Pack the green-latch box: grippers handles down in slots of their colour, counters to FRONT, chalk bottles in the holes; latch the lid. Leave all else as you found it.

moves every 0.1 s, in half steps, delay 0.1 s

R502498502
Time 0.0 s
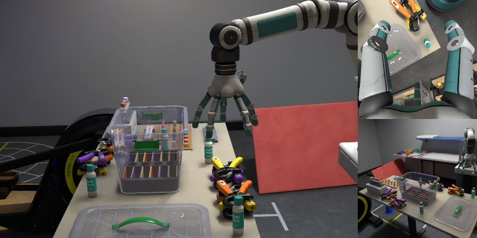C515 R525603609500600500502500400158t500410647i585472647m553573647r447573647l415472647e621532642

R513510491t500504500i496501500m498497500r502497500l504501500
R533528476t500507500i493502500m496494500r504494500l507502500
R553550458500502500500t500510500i491503500m494492500r506492500l509503500
R569566448t500510500i491503500m494492500r506492500l509503500
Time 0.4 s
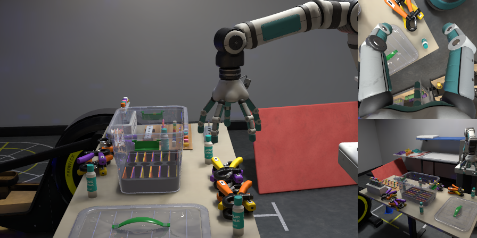C515 R531609604500600501502500400149t500417647i578474647m548567647r452567647l422474647e624531642

R576574441498502500500t500508500i490503500m494492500r506492500l510503500
R578576439498502500500t500506500i490503500m494492500r506492500l510503500
R567566448500502500500t500505500i490504500m494491500r506491500l510504500
R551550462500502500500t500506500i490504500m494491500r506491500l510504500
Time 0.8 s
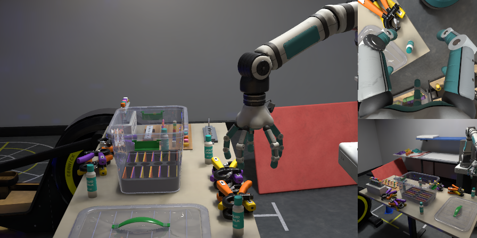C515 R546625591500600501500501400126t500427647i566478647m541557647r459556647l434478647e630529640

R531528478t500507500i490504500m494491500r506491500l510504500
Rt500507500i490503500m493491500r507491500l511503500
R504500500t500508500i489503500m493491500r507491500l511503500
Rt500508500i489503500m493491500r507491500l511503500
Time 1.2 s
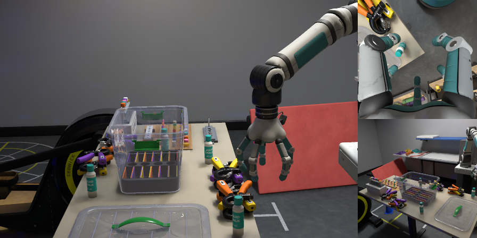C515 R550629588500600500500500400102t500436647i554482647m533546647r467546647l446482647e631529639

Rt500509500i489504500m493491500r507491500l511504500
Rt500508500i489504500m493491500r507491500l511504500
R502496502t500509500i489504500m493490500r507490500l511504500
R502494504t500510500i489504500m493490500r507490500l511504500
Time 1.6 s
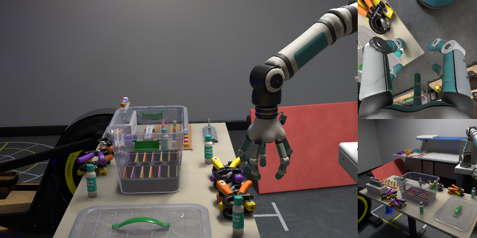C515 R550629588500600500500500400077t500447647i541487647m525535647r475535647l459487647e631529639

Rt500511500i494502500m497495500r503495500l506502500
Rt500511499i494501499m497496499r503496499l505501499
Rt500511499
Rt500506500
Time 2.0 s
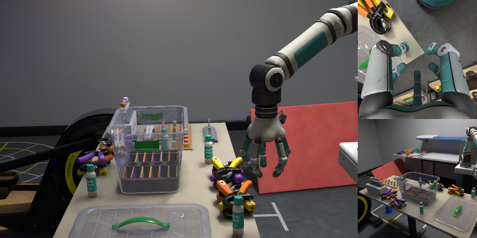C515 R550628589500600500500500400056t500462646i533489646m521528646r479528646l467489646e631529639

Rt500505500m499499500r501499500
Rt500502499i496502499m497496499r503496499l504502499
Rt500501500i500501500m500499500r500499500l501500500
Rt500503499i497502499m498497499r502497499l504501499
R502500502t500508497i490503496m494492496r506492496l510503496e498492498
